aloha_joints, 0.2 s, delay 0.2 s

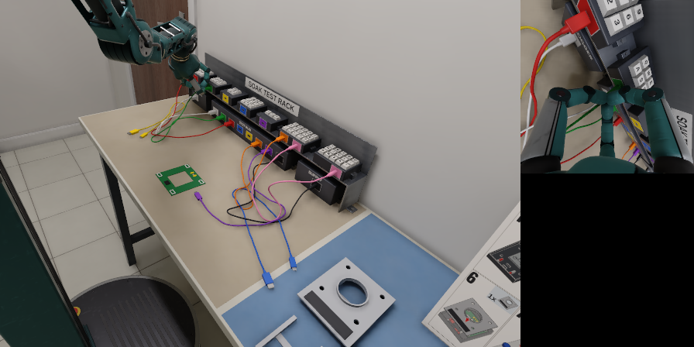R joints -35 25 65 23 -64 76, 532 313 106, 58 0 -82, 46 -83 32, 1, tips 0 -8 137, 6 4 135, -10 6 137. Torso joints 813. Base. Camera -30 -603 554, 56 57 -60, 76 -64 9
[-0.619, 0.431, 1.134, 0.401, -1.122, 1.320, 0.01, 0.000, -0.008, 0.137, 0.006, 0.004, 0.135, -0.010, 0.006, 0.137, 0.813, 0.000, 0.000, 0.000]

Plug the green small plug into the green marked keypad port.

[-0.617, 0.425, 1.142, 0.396, -1.109, 1.314, 0.00, 0.000, 0.001, 0.131, -0.003, -0.001, 0.128, 0.001, 0.000, 0.129, 0.813, 0.000, 0.000, 0.000]
